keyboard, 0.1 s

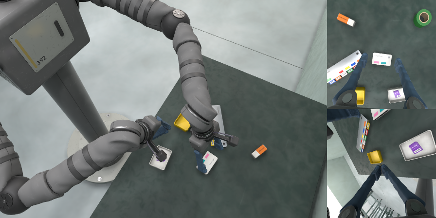R -9 806 359, 43 79 45, -54 62 -57, 1. L 148 829 258, 25 95 -21, -63 0 -78, 88. Camera 897, -2 88 48, 100 2 0

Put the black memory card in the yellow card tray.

R> x1 L> d3 f1 w12 k2 e3 l1 x12
